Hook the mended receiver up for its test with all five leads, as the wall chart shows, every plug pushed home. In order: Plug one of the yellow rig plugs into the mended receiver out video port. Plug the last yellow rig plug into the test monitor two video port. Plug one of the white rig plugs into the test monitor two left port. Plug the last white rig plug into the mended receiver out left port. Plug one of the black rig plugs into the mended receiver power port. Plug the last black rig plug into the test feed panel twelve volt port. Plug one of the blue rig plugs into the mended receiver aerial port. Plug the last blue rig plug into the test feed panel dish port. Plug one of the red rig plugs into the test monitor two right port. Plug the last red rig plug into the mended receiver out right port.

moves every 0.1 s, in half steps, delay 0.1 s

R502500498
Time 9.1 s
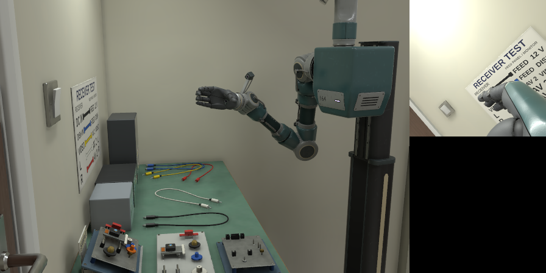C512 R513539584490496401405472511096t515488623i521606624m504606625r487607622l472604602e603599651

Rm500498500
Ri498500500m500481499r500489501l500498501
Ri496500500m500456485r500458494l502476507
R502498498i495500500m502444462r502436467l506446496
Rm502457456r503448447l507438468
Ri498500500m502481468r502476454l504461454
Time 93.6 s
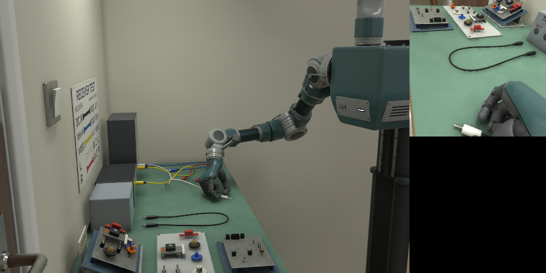C512 R516625571535589472440499420011t518529607i518566608m507543574r490540566l478539560e587575635

hold
hold
Rt500502500i500498500
R504504498t499505500i500496500
hold
Ri500496500
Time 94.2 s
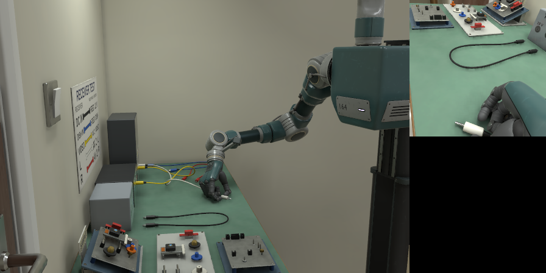C512 R516625571535589472440498420008t518531606i518564607m507543574r490540566l478539560e587575635

Ri500496500
Ri500496500
Ri500496500
Rt499503500i500496500
Ri500496500
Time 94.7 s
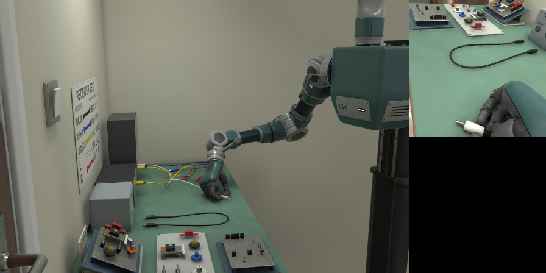C512 R516625571535589472440498420003t518533606i518559607m507543574r490540566l478539560e588575635

Rt499504500i500496500
Rt500499500i500500501
Rt501510495i502491495m500500498r500500499l501500499
Rt502519489i504483489m500500497r500500497l501500497
R502494496t503526483i505477483m500500497
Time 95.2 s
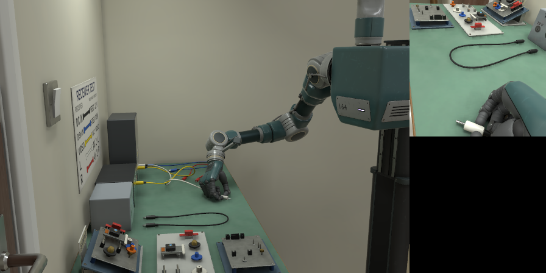C512 R516626571535589472440498420000t518535605i519556607m507543573r490540565l479539559e588576635

R500478496502504498500m500500497r500500497
R495460494502512496500t503524484i505478484m500500497r499500497l500500498
R487452491504522494500t502519488i504481487m500500497l501500498
R487460491504522494500t501515491i503485490m500500497r500500497l501501498
R493478493504514496500t500511494i502489493m500500497r500501497l500501498
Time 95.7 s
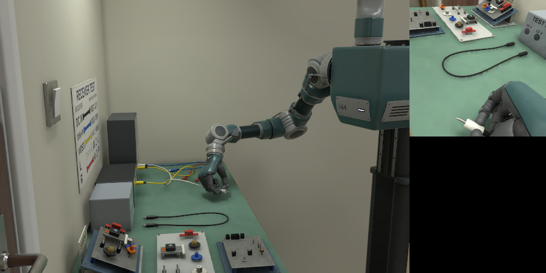C512 R514617570535589470431503428000t519536606i519556608m507543568r490540561l479539555e587573637

Rm500500497l500500498
Rm500500497r500501497l500500498
hold
Rt502512493m500501498r500501498l500501498
hold
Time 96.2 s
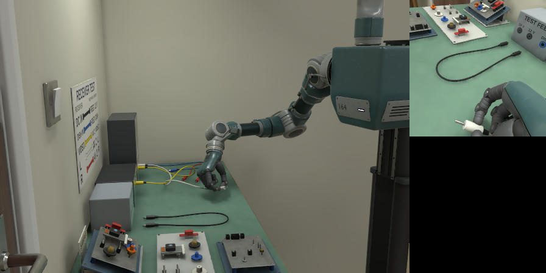C512 R513617570535589470429504429000t517536606i522556608m507544564r490541557l479540552e587573637

R494488496502512498500
R485472489507528493500m500501499r499501499l500501499
R475462488509540489500
R469464489507544487500
R464468493505546484500
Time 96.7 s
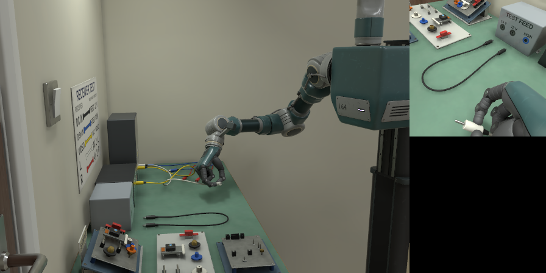C512 R509611568534588466416512448000t517536606i522556608m507545563r490543556l478542551e584571638

R462472495505546484500
R462476499505546484500t503512493
R460480503503546484500
R457482507501548484500
R455484508501548484500
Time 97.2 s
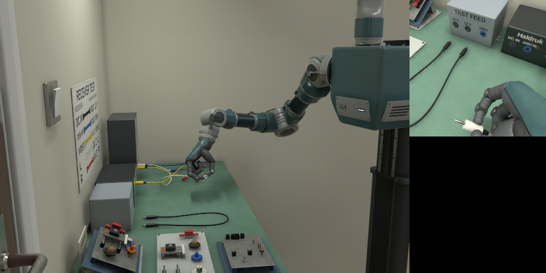C512 R498605568531584455405527484000t518536606i522556608m507545563r490543556l478542551e578571636

R457486513499546484500
R457488515497546484500
R459492517497546486500
R461494517495546486500t504512493i499488493
R462498521493544485500
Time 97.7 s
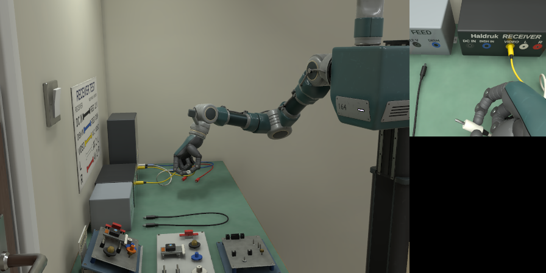C512 R487602571522578442411540521000t518536606i521556608m507545563r490543556l478542551e572573632

R462500523493546485500
R462502525493546485500i501489494
R464504527491546487500
R466506529489544489500
R468506529489546489500
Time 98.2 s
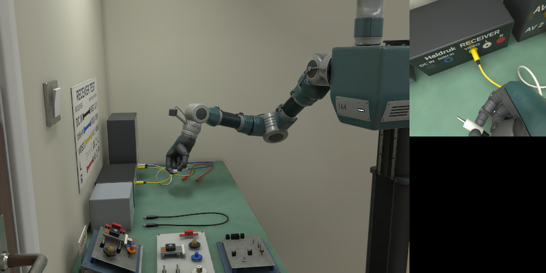C512 R477603577508572431428552546000t520536606i519556608m507545563r490543556l478542551e568575629

R468508529489546489500
R466510529489546491500
R463512531487546493500
R463514531485546493500
R462516529486544495500
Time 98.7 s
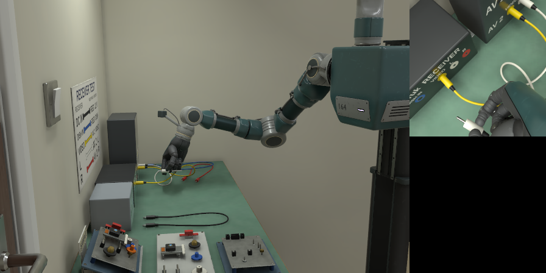C512 R466606586483562424459566563000t520536606i519556608m507545563r490543556l478542551e566579623

R458518527486542495500
R452520522488538497500
R451522516488532499500
R455520508492522499500t501513492i502489493
R466518503496512500500t501516490i503487491
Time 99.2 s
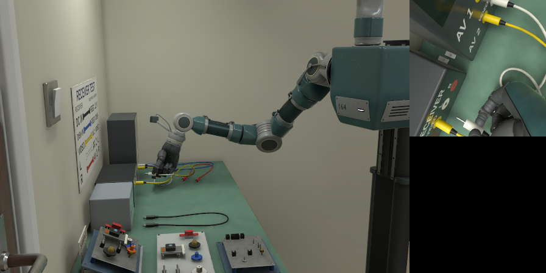C512 R453611591462555425480574564000t520536606i519556608m507545563r490543556l478542551e560581615

R480510500t501514491i502488492r500501500
R494504500t501512493i500489493
hold
R502498498i502490494
hold
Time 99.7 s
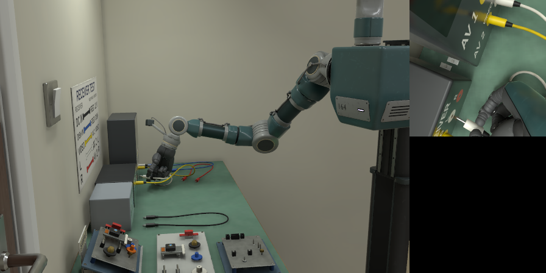C512 R450612591461554426481574564000t519536606i519556608m507545563r490543556l478542551e558581614

hold
hold
R512498501510496495500
R520500502521492488500
R524500500527490484500
R524502500527490484500
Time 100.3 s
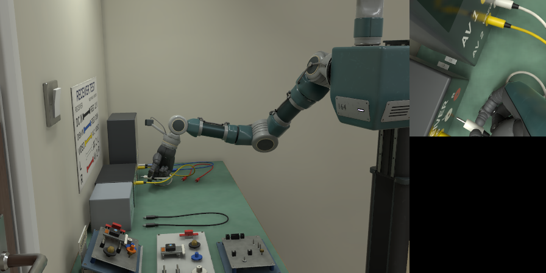C512 R452613592466563430482569570000t519536606i519556608m507545563r490543556l478542551e556579615

R522502500523490486500
R516500499517492487500
R510498501511496493500
hold
hold
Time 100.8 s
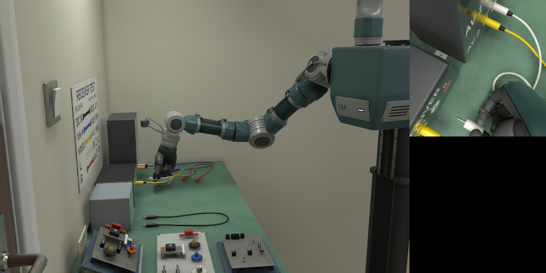C512 R456614592477576439484559579000t519536606i519556608m507545563r490543556l478542551e554577616

hold
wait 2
R504498496
hold
hold
R502498498
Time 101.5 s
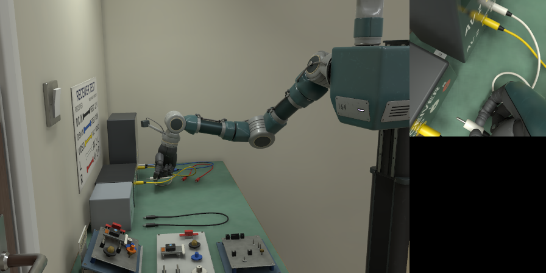C512 R456614592477576439484559579000t519536606i519556608m507545563r490543556l478542551e554577616

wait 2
R490500497500498500500
R478500494
R472500494500498500500
R472500494500498502500
R478498496
R486498497
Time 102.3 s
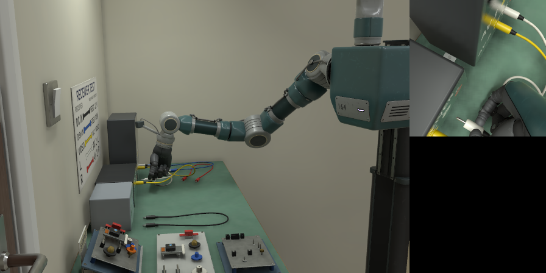C512 R450615591478576438482559579000t519536606i519556608m507545563r490543556l478542551e549575612

R494498498
R500500498500500500500
hold
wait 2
R504496500
R506496500500498502500
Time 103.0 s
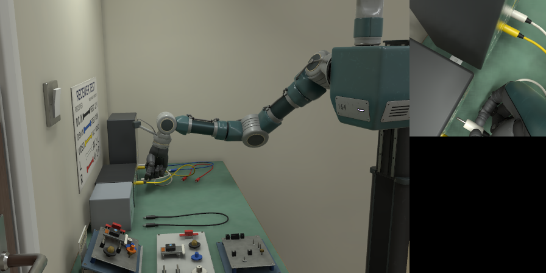C512 R449615591478576438482559579000t519536606i519556608m507545563r490543556l478542551e548574611

R502498500
R496498500
R492498497
R492498497
R492498497
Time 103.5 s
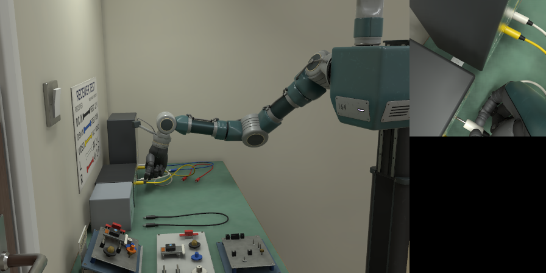C512 R448615591478575438481559578000t519536606i519556608m507545563r490543556l478542551e547574611

R492498497
R490496497
R488496497t501515491i503487492
R486496497t501517489i503484490
R486496495t502520487i504482488
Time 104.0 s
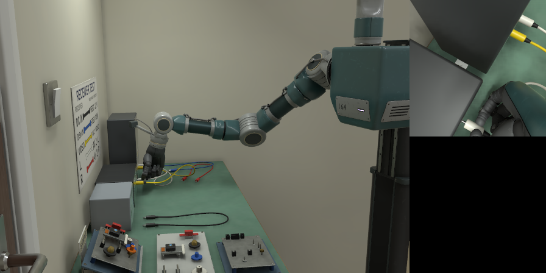C512 R445615591478575438481559578000t518536606i518556608m507545563r490543556l478542551e544573609

R484494495t504522484i505480485
R484494495t504524482i505478483
R488494497t505525481i506477482
R490494497t504525481
hold
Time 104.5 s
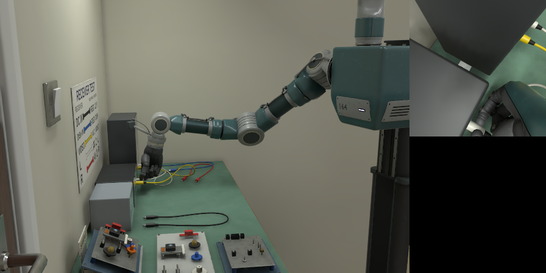C512 R444615590479576438482559579000t518537606i518556608m507545563r490543556l478542551e543572607

hold
R498496498t502514491i503487492
R504498500t500499500i500499500
R504498500i500501500
R504496500t500498500i500502500
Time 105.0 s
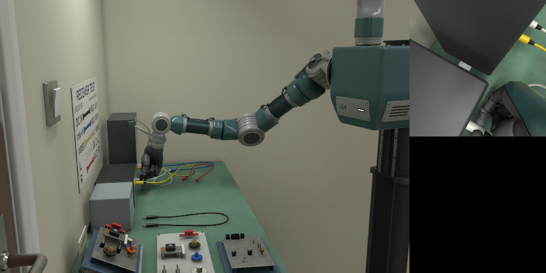C512 R444615590478575438481559578001t517535606i518557608m507545563r490543556l478542551e544573608

R504492502t500498500i500503500
R507486507t500497500
R509476515t500496500i499505500m500499504r500498504l500499503
R513470515t500498500i499504499m500499506r500499503
R517468489506502502500r500498507l501498506e507498515
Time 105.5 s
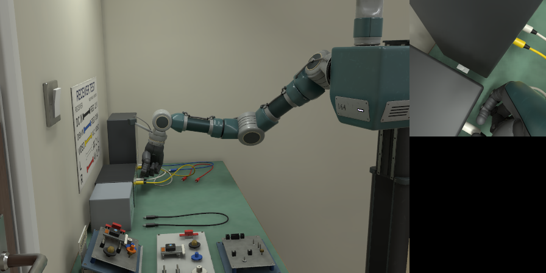C512 R445611593478575438481559579007t517531606i518562608m507544566r490542558l478541553e544572611

R522470454513504507500m499500506r500500504l501499503
R529466418521506512500m499500505r500500504
R534460396527508514500i500499500m500500505r500500502l500500502
R540460379531510517500m500500502r500500502
R543468371533510517500m500500502r500500502
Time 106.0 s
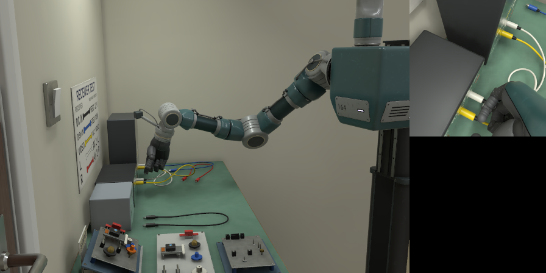C512 R452603574467583455482541589007t517531606i518563608m506544573r490541564l478540557e546576606

R543480365535510517500r500500502l500500502e480516422
R543494363537510517500r500499501e479514412
R543518367535510515500r500499501l501500501e484516402
R542540377531508513500e492518399
R534554400525508510500e501516412
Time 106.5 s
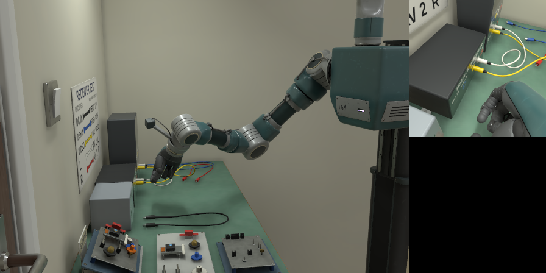C512 R461604542454587484486511598007t517531606i518563608m506543574r490541566l479540559e542581584

R526558426519506510500
R517554457514502505500
R510544479506500502500
R504526494
hold
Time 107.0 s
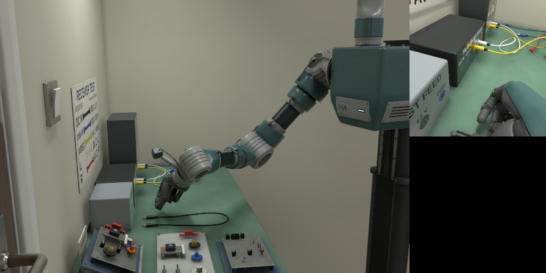C512 R464616532450586494489500599007t517531606i518563608m506543574r490541566l479540559e544584573

R502500500500500500500
hold
R502498498
R498502498t500497500i500503500
R490510497
R484520497500498500500
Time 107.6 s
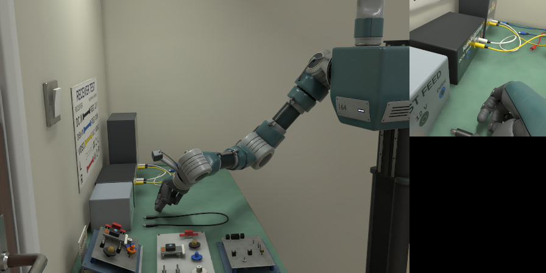C512 R463617532450586494489501599010t517530606i518565608m506544574r490541566l479540559e544584573

R480528496
R484530497500496500500
R488528497
R494524500
R498518500
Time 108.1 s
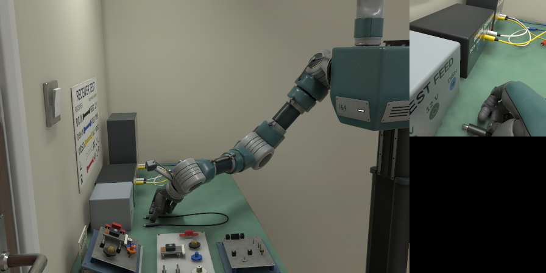C512 R459625531450586493487500599011t517529606i518566608m506544574r490541566l479540559e544583570

R502510500
hold
hold
Rt499500501i499499500
R502502500t500504501i500495501
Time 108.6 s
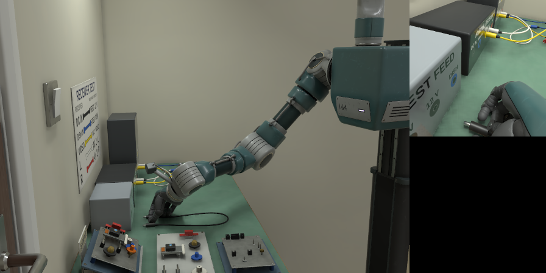C512 R459625531450586493487501599011t518529606i518565607m506544574r490541566l479540559e544583570

hold
Rt500504500i501495500
Ri501494500
Rt499502500
Rt499502500i500495500
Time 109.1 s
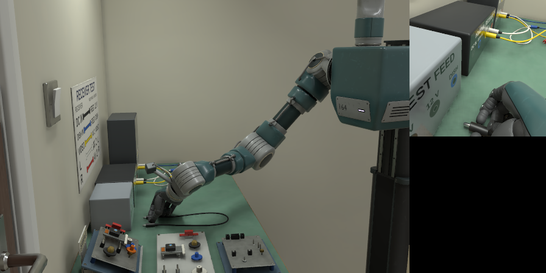C512 R459625531450586493487501599004t518533606i519559608m506544574r490541566l479540559e544583570

Rt499503500i500495500
Rt499503500i500495500
Rt500504498i501495497m500500499
Rt501514492i503486491m500500497r500500498l500500498
Rt503522485i505479483r500500497
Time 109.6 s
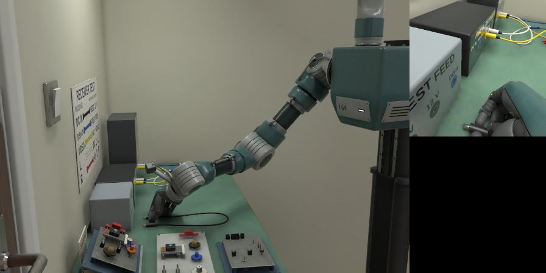C512 R459625531450586493487501599000t518535606i519556608m506544573r490541565l479540559e544583570

Rt503525483i505476482m500500497l501500497
R506494500m500500497r500500497
R508478501i506476481m500500497r500500497l501501498
R516460501t503523484i505477482m500500497l500500498e495494514
R528448502t503519487i504481486m500500497r500500497l500500498e496496520
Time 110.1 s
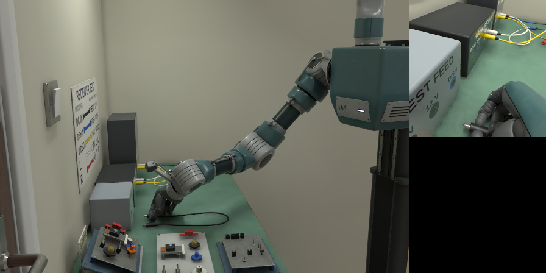C512 R460622531450586493487501599000t517536606i519555608m506544568r490540561l479540555e544583571

R539444513500500496500t502515491i503485490m500500497l500500498e500500530
R545446536501502492500t502514491i503486490m500500497r500501497l500501498
R531456565503502492500t502517489i503483488m500500497r500501497l500501498
R505472589503502492500t503519487i504481486m500500497l500501498
R480488597503502492500t503522485i504479484m500501498r500501498
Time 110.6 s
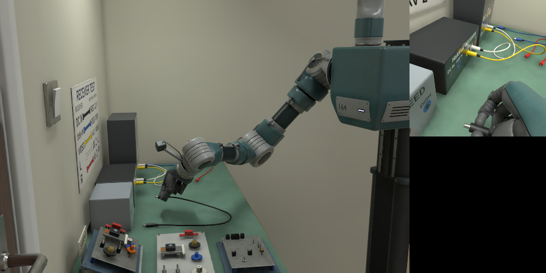C512 R468611540454588494487500599000t517536606i519555608m506544564r490541557l478541552e545584580

R463498591501502492500t503518489i504483488m500501498l500501499e492480555
R456506573500502494500t502514492i503486491r500501498l500501499e487478537
R450512550500502496500t502511493i502488492m500501499r499501499e483480515
R454516524r499502499
R461514509t502514492i503486491
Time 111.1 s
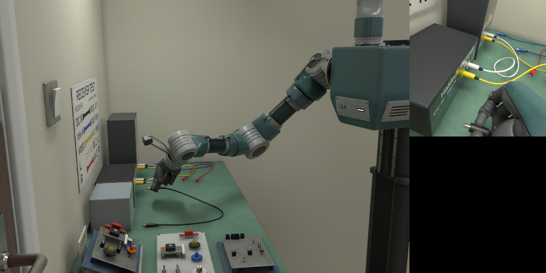C512 R456613559459591495489501599000t517535606i521555608m506545562r490543555l478542550e542579591

R476508500t503517490i502484489m500500501r500501500
hold
Rt502513493i502488492
Rt502512494i503489493
hold
